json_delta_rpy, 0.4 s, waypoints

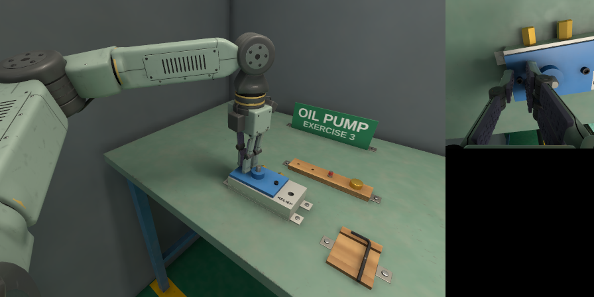R 669 -179 63, 0 0 -100, -67 -74 0, 16. Camera 221 -183 373, 85 12 -52, 13 -99 -1

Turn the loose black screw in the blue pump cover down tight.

{"arm": {"position": {"x": 1.9, "y": 3.8, "z": -0.2}, "rotation": {"roll": 0.0, "pitch": 0.0, "yaw": 35.0}}}
